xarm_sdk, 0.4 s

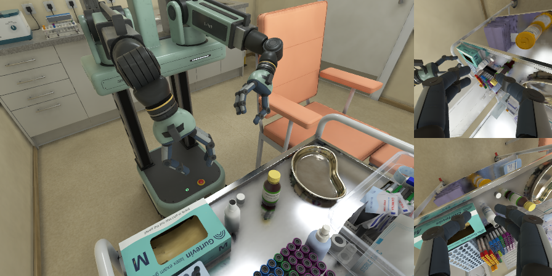R 659 -181 942, 24 24 -94, 29 91 30, 41, tips 0 -30 145, 12 28 146, -12 28 146. L 580 54 945, 41 -75 -51, 37 65 -66, 45, tips 0 32 145, 12 -30 146, -12 -30 146. Camera 988 -336 1312, -67 39 -63, 54 84 -6
right.set_servo_cartesian([658.8, -180.9, 942.1, 162.3, 8.6, 159.7])
right.set_gripper_position(275)
right.move_thumb(0.0, -29.8, 144.6)
right.move_index(11.5, 28.1, 145.7)
right.move_middle(-11.5, 28.1, 145.7)
left.set_servo_cartesian([580.5, 54.2, 945.4, -127.8, 33.4, -174.3])
left.set_gripper_position(300)
left.move_thumb(0.0, 32.0, 145.1)
left.move_index(11.5, -29.6, 146.1)
left.move_middle(-11.5, -29.6, 146.1)

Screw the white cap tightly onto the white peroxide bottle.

right.set_servo_cartesian([713.3, -98.0, 900.2, 179.3, 3.5, 189.8])
right.set_gripper_position(322)
right.move_thumb(0.0, -32.9, 145.2)
right.move_index(11.5, 31.6, 146.3)
right.move_middle(-11.5, 31.6, 146.3)
left.set_servo_cartesian([605.4, -39.5, 901.1, -170.1, 52.2, -228.2])
left.set_gripper_position(344)
left.move_thumb(0.0, 35.3, 145.3)
left.move_index(11.5, -33.3, 146.3)
left.move_middle(-11.5, -33.3, 146.3)
